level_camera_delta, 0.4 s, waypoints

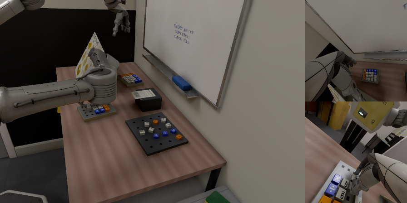R -273 581 887, -4 100 -1, -89 -4 -46, 5, tips 17 35 123, 19 66 124, 7 47 72, -10 45 64. L -141 265 1132, 0 100 0, -38 0 -92, 104, tips 9 10 133, 25 -112 135, 6 -113 135, -11 -113 131. Base. Camera 1379, 4 51 86, 100 -8 0

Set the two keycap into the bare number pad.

R500500500500500500501t500499500i500501500m500500501r500500500 L500500500 B500500500
